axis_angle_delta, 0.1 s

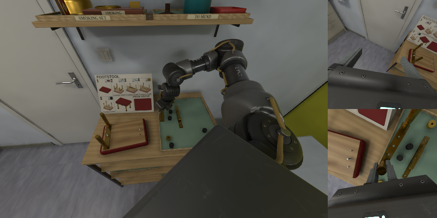R 481 -353 983, 33 0 -94, 3 -100 1, 21. L 474 393 1266, 79 -17 -59, -27 -96 -9, 110. Base. Head -41 46. Camera 112 -53 1489, 52 -45 -72, -66 -76 0

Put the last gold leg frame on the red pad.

right position: -0.1 5.3 1.0; rotation: 0.00 0.00 1.00 4.0; gripper: 0.0
left position: -0.1 0.0 -0.1; rotation: -0.74 0.07 -0.67 0.1
base: 0.0 0.0 0.0
head: 0.1 0.0
